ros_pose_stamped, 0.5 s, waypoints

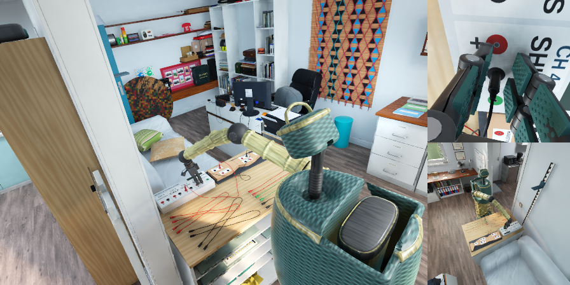R 937 -80 907, -10 -24 -97, 92 -39 0, 24. Base. Camera -258 654 1954, 70 -54 -48, -66 -74 -13
pose: {position: {x: 0.9373, y: -0.0801, z: 0.9072}, orientation: {x: 0.827, y: 0.547, z: -0.109, w: 0.074}}
gripper: {position: 0.0241}
base: {forward: 0.0000, left: 0.0000, turn_left: 0.000}

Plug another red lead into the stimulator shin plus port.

pose: {position: {x: 0.9307, y: -0.0795, z: 0.9410}, orientation: {x: 0.827, y: 0.553, z: -0.084, w: 0.056}}
base: {forward: 0.0001, left: 0.0000, turn_left: 0.001}
